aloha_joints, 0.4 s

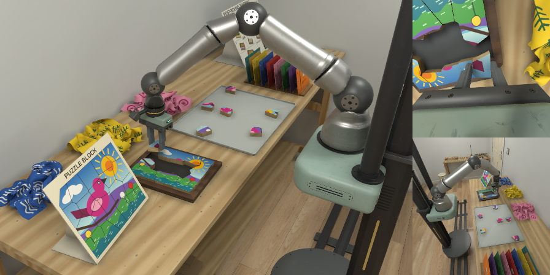R joints -5 55 29 81 -30 52 -42, 605 237 864, 0 0 -100, 100 -10 0, 36. Torso joints 541. Base. Camera -132 1209 1651, 41 -74 -53, -87 -49 1
[-0.080, 0.961, 0.515, 1.407, -0.531, 0.915, -0.734, 0.33, 0.541, 0.000, 0.000, 0.000]

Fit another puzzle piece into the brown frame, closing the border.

[-0.113, 1.024, 0.536, 1.321, -0.566, 0.946, -0.852, 0.30, 0.541, 0.000, 0.000, 0.000]
